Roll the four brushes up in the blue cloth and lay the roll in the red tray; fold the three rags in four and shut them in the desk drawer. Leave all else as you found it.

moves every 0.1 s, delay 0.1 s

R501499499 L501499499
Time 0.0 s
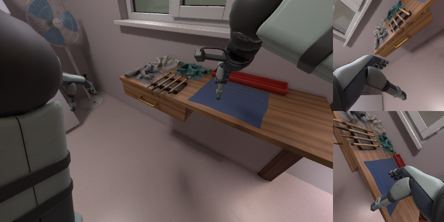C541 R540553340500600501529499596081t513490603i518589604m503590605r489590602e558516256 L426568342500600499471499404081t513510603i518411604m503411605r489410602e461512277 E517540

R501498499 L500498499
R500495499e500496501 L500495499e500496501
R500491498e501491501 L500490499e500491501
R500486498e501487501 L501486499e501486501
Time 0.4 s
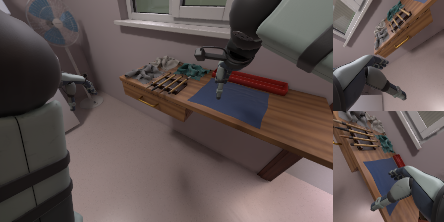C541 R540553340500600501529499596081t513490603i518589604m503590605r489590602e558516256 L426568342500600499471499404081t513510603i518411604m503411605r489410602e461512277 E517540

R501483499e500483501 L501482498e501483501
R501479499e499480501 L501478498e500480501
R501475499e498479501 L500475499e499479500
R500472499e496479501 L500473499e498478499
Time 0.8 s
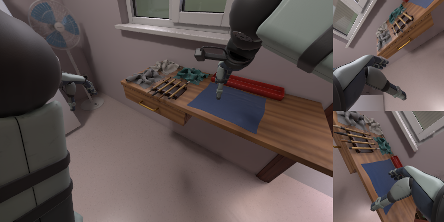C541 R540553340500600501529499596081t513490603i518589604m503590605r489590602e558517256 L426567342500600499471499404081t513510603i518411604m503411605r489410602e461513277 E517540

R500474498e497479501 L501474499e499478499
R500477498e499479501 L501477499e500479500
R501479499e500480501 L501478499e500480501
R501480499e501480501 L500479499e500480502
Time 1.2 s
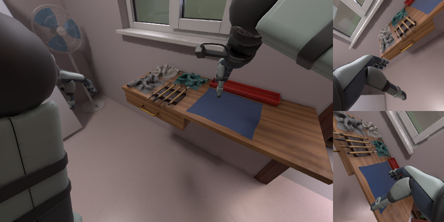C541 R540551340500600501529499596081t513490603i518589604m503590605r489590602e557516256 L426566342500600499471499404081t513510603i518411604m503411605r489410602e461511276 E517540

R501480499e501480501 L500479498e500480502
R501478499e500479501 L500478498e500479501
R501478498e500479501 L501478499e501479501
R501478498e500479501 L501478499e500479501
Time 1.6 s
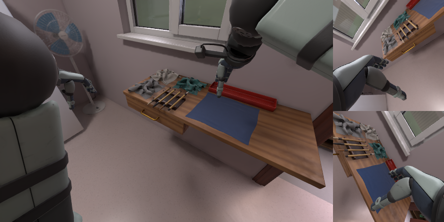C541 R540552340500600501529499596081t513490603i518589604m503590605r489590602e557516256 L426566342500600499471499404081t513510603i518411604m503411605r489410602e461511276 E517540

R501479499e500480501 L501479499e500479501
R500478499e499480501 L501478499e500479501
R500479498e500480501 L500478498e500480501
R501480498e501480501 L500479498e500480501
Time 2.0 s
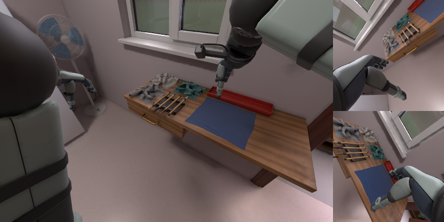C541 R540552340500600501529499596081t513490603i518589604m503590605r489590602e557516256 L426566342500600499471499404081t513510603i518411604m503411605r489410602e461511276 E517540

R501479499e500480501 L501479499e500480501
R501478499e499480501 L501478499e500479501
R500479499e500480501 L501479499e500480501
R501479498e501480501 L500479498e500480501
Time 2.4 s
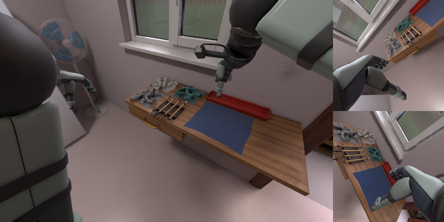C541 R540552340500600501529499596081t513490603i518589604m503590605r489590602e557517256 L426566342500600499471499404081t513510603i518411604m503411605r489410602e461512276 E517540

R501479498e501480501 L501479498e500480501
R501478498e500480501 L501478498e500480501
R500479499e500480502 L501479499e500480501
R500479499e500480501 L500478499e500479501
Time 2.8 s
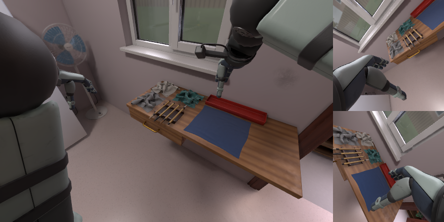C541 R540551340500600501529499596081t513490603i518589604m503590605r489590602e557517256 L426566342500600499471499404081t513510603i518411604m503411605r489410602e461512276 E517540

R501479499e500479501 L500478499e500479501
R501478498e500479501 L501477498e500479501
R501479498e501480501 L501478498e501480502
R501482498e502480501 L501482498e501481503
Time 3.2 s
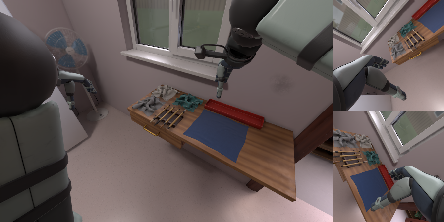C541 R540552340500600501529499596081t513490603i518589604m503590605r489590602e557517256 L426566342500600499471499404081t513510603i518411604m503411605r489410602e461512276 E517540

R501486498e504483502 L501487499e501483503
R501491499e502489502 L501491499e501489502
R501496499e500496502 L501495499e500496502
hold
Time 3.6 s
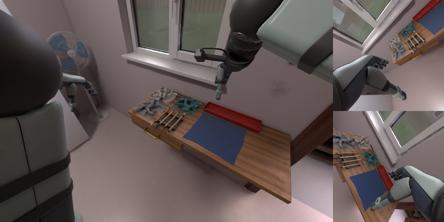C541 R540554340500600501529499596081t513490603i518589604m503590605r489590602e558516256 L426568342500600499471499404081t513510603i518411604m503411605r489410602e461512277 E517540

hold
hold
hold
B504502497
B512505490
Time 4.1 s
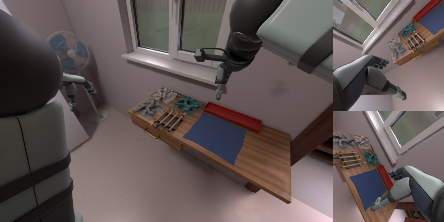C541 R540553340500600501529499596081t513490603i518589604m503590605r489590602e558516256 L426568342500600499471499404081t513510603i518411604m503411605r489410602e461512277 E517540

B522508482
B532511475
B541515468
B547517463
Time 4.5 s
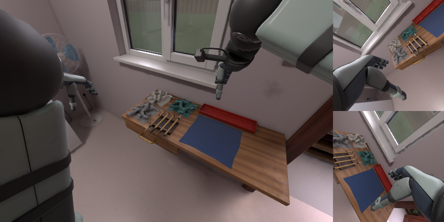C541 R540553341500600501529499596081t513490603i518589604m503590605r489590602e558516258 L427568343501600499471500404081t513510603i518411604m503411605r489410602e461512279 E517540

B551518460
L500498498 B553519458
B554519457
B553518458
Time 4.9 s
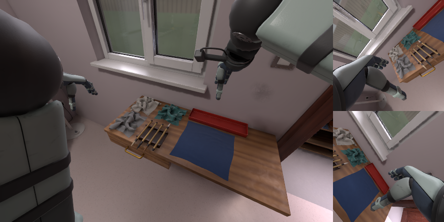C541 R540553340500600500529499596081t513490603i518589604m503590605r489590602e558516254 L426568342500600499471499404081t513510603i518411604m503411605r489410602e461512273 E517540

B549517461
B543515466
B535513472
B526510479
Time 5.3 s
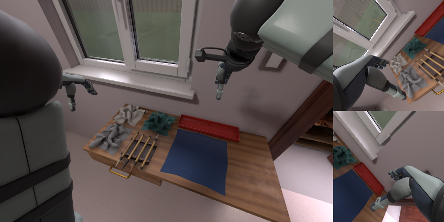C541 R540554340500600500529500596081t513490603i518589604m503590605r489590602e559516254 L426568341500600499471499404081t513510603i518411604m503411605r489410602e461511275 E517540

B516506486
R500498495 B507502494
hold
hold
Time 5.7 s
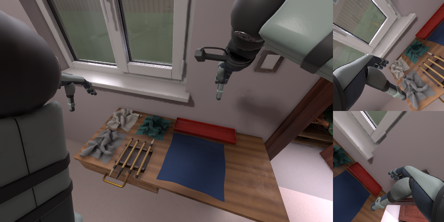C541 R540553339500600501529499596081t513490603i518589604m503590605r489590602e559515254 L426568341500600499471499404081t513510603i518411604m503411605r489410602e461511275 E517540

hold
hold
hold
hold
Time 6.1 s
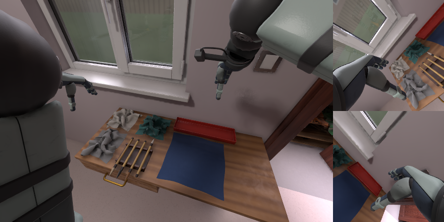C541 R540553340500600501529499596081t513490603i518589604m503590605r489590602e558516256 L426568342500600499471499404081t513510603i518411604m503411605r489410602e461512277 E517540

hold
hold
R501499498 L501499498 E496508
R501500499 E487528
